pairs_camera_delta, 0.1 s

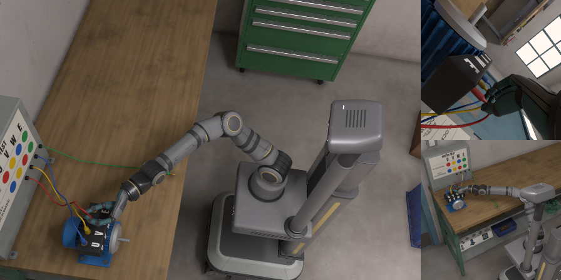R -343 212 1136, -98 9 -16, 16 84 -52, 6, tips 13 31 105, 20 49 106, 6 50 105. Base. Camera 1285, 9 -54 -84

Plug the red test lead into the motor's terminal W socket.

grip=-6 thumb thumb_x=+0 thumb_y=+4 thumb_z=+0 index index_x=+0 index_y=-5 index_z=+0 middle middle_x=+0 middle_y=-5 middle_z=+0 | base forward=+0 left=+0 turn_left=+0.0
